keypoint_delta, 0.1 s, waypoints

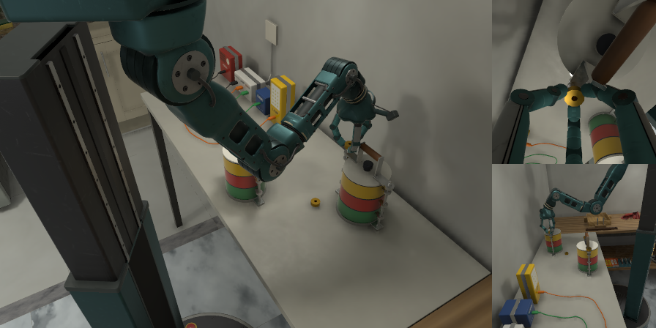R 260 668 835, 0 100 0, -88 0 -48, 22, tips 0 -18 152, 17 10 152, -17 10 152. Base. Camera 860, -2 66 75, 100 4 0

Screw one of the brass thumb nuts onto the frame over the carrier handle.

R499509500490500493514500508t500507497i490494495m509495496
